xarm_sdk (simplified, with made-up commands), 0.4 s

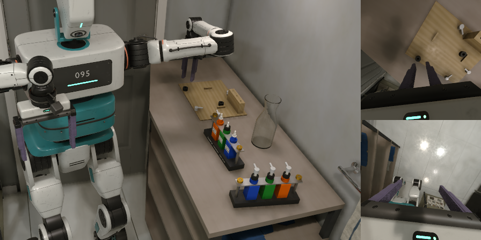R 332 -168 257, 0 0 -100, 0 -100 0, 128. L -127 590 88, 0 -1 -100, 86 51 0, 34. Base. Camera 1310 -381 1088, -67 45 -58, 49 87 10
right.set_servo_cartesian([332.4, -168.2, 257.2, -179.9, 0.0, 0.0])
right.set_gripper_position(850)
left.set_servo_cartesian([-126.9, 590.1, 87.8, -179.9, 0.3, 120.6])
left.set_gripper_position(223)
base.move(0.0, 0.0, 0.0)

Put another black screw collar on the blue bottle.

right.set_servo_cartesian([332.5, -168.1, 257.2, -180.0, 0.0, 0.0])
left.set_servo_cartesian([-141.8, 593.4, 57.7, -179.9, -0.4, 124.6])
